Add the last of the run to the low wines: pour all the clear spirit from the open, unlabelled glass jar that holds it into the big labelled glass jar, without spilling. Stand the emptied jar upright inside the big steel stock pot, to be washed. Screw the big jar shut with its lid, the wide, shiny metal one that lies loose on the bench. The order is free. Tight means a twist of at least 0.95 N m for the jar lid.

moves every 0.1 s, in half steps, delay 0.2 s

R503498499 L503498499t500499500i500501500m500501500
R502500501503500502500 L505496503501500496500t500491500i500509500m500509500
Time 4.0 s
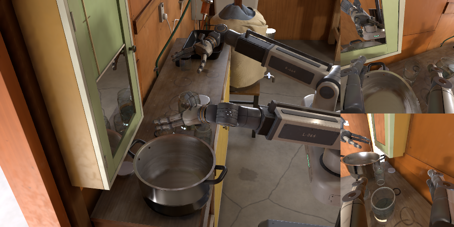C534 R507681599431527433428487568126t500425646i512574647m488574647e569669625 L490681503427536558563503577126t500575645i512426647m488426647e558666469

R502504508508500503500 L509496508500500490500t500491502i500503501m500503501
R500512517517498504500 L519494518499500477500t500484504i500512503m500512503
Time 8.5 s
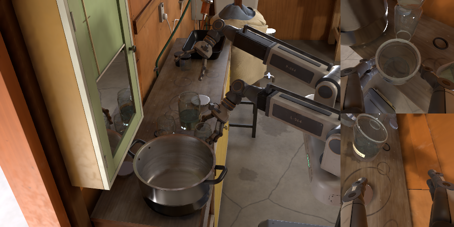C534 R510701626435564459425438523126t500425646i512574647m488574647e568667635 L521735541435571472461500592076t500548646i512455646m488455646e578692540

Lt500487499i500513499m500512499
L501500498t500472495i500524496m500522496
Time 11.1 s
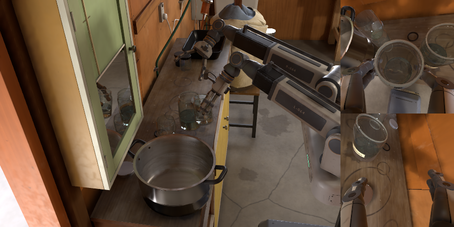C534 R510701626435564459425438523126t500425646i512574647m488574647e568667635 L521709555438577486512528595067t500544645i512460647m488460646e575668545

L488486499490512493500
L496490499494506498500
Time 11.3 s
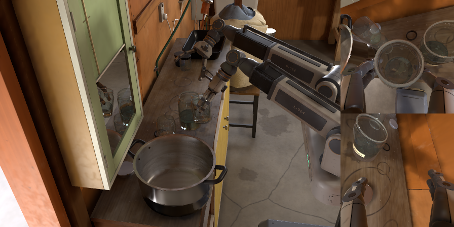C534 R510701626435564459425438523126t500425646i512574647m488574647e568667635 L519707555440579486522532592067t500544645i512460647m488460646e572666546

L501494498
hold
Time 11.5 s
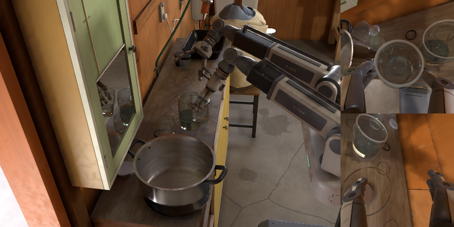C534 R510701626435564459425438523126t500425646i512574647m488574647e568667635 L517706555442580486526535590067t500544645i512460647m488460646e570664546

L504496498500500500500
hold
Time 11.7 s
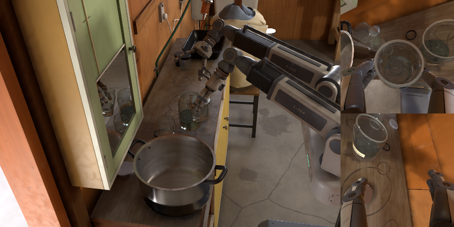C534 R510701626435564459425438523126t500425646i512574647m488574647e568667635 L517706555441580486526536590067t500544645i512460647m488460646e570664546

hold
L497494501497504498500
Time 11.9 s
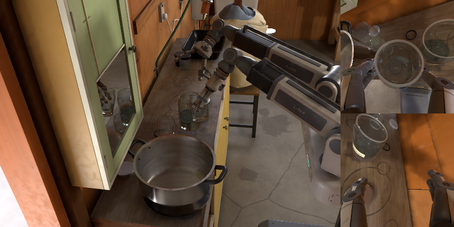C534 R510701626435564459425438523126t500425646i512574647m488574647e568667635 L517706555441580485526536590067t500544645i512460647m488460646e570664546

L492492504491508496500
L483490510482514495500
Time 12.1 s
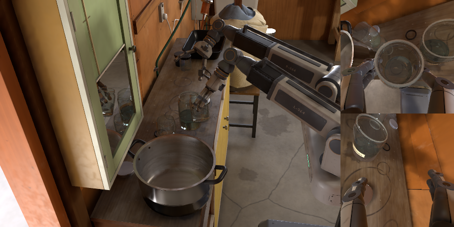C534 R510701626435564459425438523126t500425646i512574647m488574647e568667635 L517706555441580486526536590067t500544645i512460647m488460646e570664546

L477486516476520493500
L473482523468524493500
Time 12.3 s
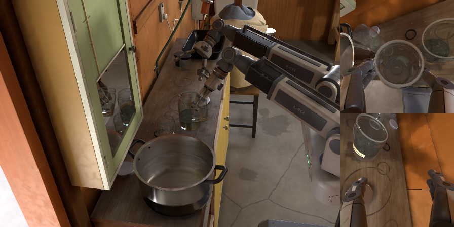C534 R510701626435564459425438523126t500425646i512574647m488574647e568667635 L516706556442580484530539587067t500544645i512460647m488460646e568663547

L472478527466526494500
L476480528462528496500
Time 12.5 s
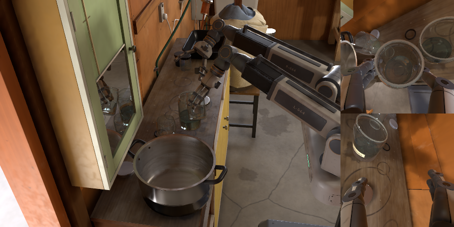C534 R510701626435564459425438523126t500425646i512574647m488574647e568667635 L513705558443580481537546581067t500544645i512460647m488460646e566663551

L480482523461526497500
L483488518460524499500
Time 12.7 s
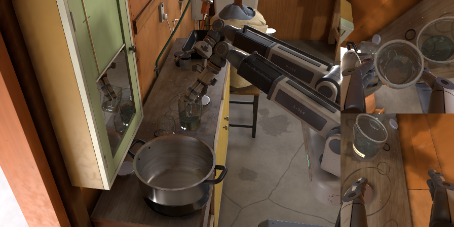C534 R510701627435564459425438523126t500425646i512574647m488574647e568667635 L510703561443579476545554571067t500544645i512460647m488460646e562661556

L485492514461522500500
L489494509460522502500
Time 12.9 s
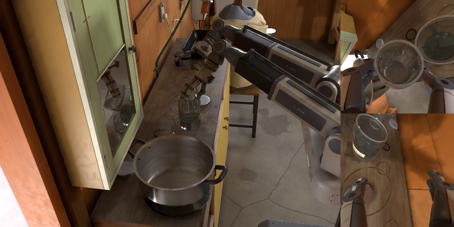C534 R510701627435564459425438523126t500425646i512574647m488574647e568667635 L508702563441575471552563558067t500544645i512460647m488460646e561661561

L492492509462520503500
L493490510461518505500
